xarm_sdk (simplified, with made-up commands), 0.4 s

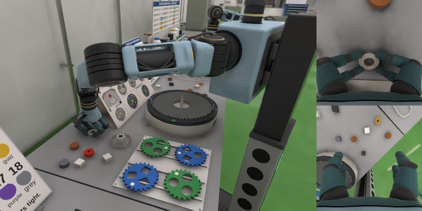R 342 -331 224, 0 0 -100, -50 -86 0, 112, tips 19 -66 131, 19 66 131, -19 66 131, -19 -66 131. L 473 383 -12, 1 0 -100, 93 37 1, 21, tips 19 18 109, 19 -19 109, -19 -19 109, -19 20 109. Base. Camera -170 751 503, 55 -69 -47, -77 -64 3
right.set_servo_cartesian([342.5, -331.2, 224.2, -180.0, -0.1, -30.2])
right.set_gripper_position(850)
right.move_thumb(18.6, -65.9, 131.1)
right.move_index(18.6, 65.8, 131.2)
right.move_middle(-18.6, 65.7, 131.2)
right.move_ring(-18.6, -65.7, 131.2)
left.set_servo_cartesian([473.3, 382.5, -12.3, 179.6, 0.0, 111.7])
left.set_gripper_position(161)
left.move_thumb(18.6, 17.8, 109.1)
left.move_index(18.6, -19.5, 108.8)
left.move_middle(-18.6, -19.0, 108.9)
left.move_ring(-18.6, 19.7, 109.0)
base.move(0.0, 0.0, 0.0)

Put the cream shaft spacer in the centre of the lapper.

right.set_servo_cartesian([342.8, -330.8, 224.3, -180.0, -0.1, -30.2])
right.move_thumb(18.6, -65.8, 131.2)
right.move_index(18.6, 65.7, 131.2)
left.set_servo_cartesian([473.3, 382.7, -14.9, 179.6, 0.0, 111.7])
left.set_gripper_position(25)
left.move_thumb(18.6, 13.9, 105.0)
left.move_index(18.6, -10.6, 102.8)
left.move_middle(-18.6, -10.9, 103.0)
left.move_ring(-18.6, 10.8, 103.0)
